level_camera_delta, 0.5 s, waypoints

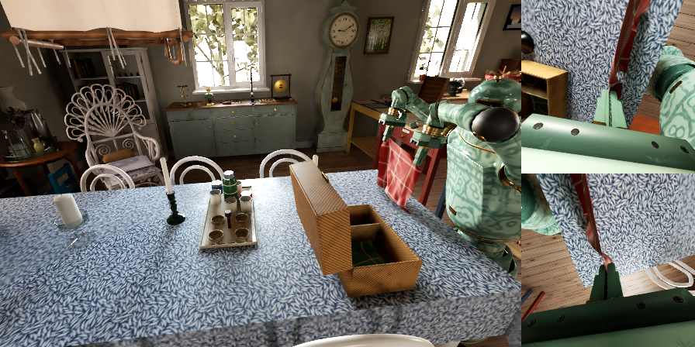R 612 408 1174, -17 98 -1, -98 -17 -11, 2. L 636 427 930, -19 98 -2, 98 19 10, 1. Base. Camera 683, -1 44 90, 100 3 0

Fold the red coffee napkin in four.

R467535496501500493498 L465536496501500493499
